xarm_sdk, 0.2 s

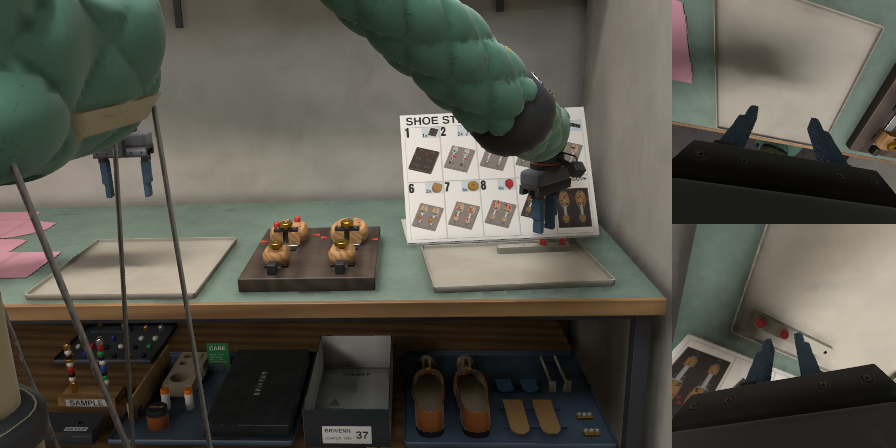R 942 -461 60, 0 0 -100, -88 47 0, 30. L 626 326 173, 0 0 -100, 30 -95 0, 70. Base. Camera -509 -624 507, 88 38 -29, 38 -92 -5
right.set_servo_cartesian([941.8, -461.4, 59.9, -179.9, 0.0, -117.8])
right.set_gripper_position(228)
left.set_servo_cartesian([625.8, 325.8, 172.9, 179.9, 0.1, 17.4])
left.set_gripper_position(541)
base.move(0.0, 0.0, 0.0)

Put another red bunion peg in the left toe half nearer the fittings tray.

right.set_servo_cartesian([942.2, -460.1, 42.3, -179.9, 0.0, -117.9])
left.set_servo_cartesian([626.0, 325.8, 172.8, 180.0, 0.1, 17.4])
